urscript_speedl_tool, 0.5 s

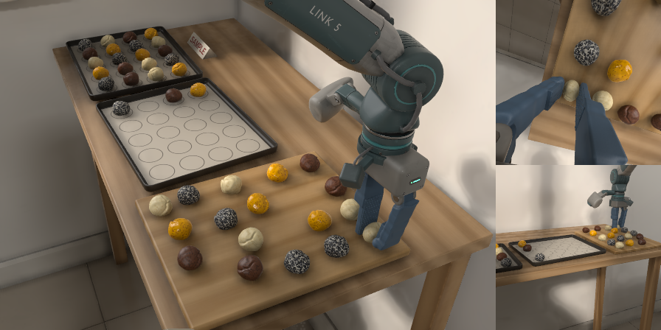R 175 526 564, -1 100 0, -49 0 87, 25. Camera 555, 0 59 80, 100 0 0

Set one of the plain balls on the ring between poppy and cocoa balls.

speedl(in_tool([0.019, 0.068, -0.100, 0.00, 0.00, 0.00]), a=5)
rq_move(193)
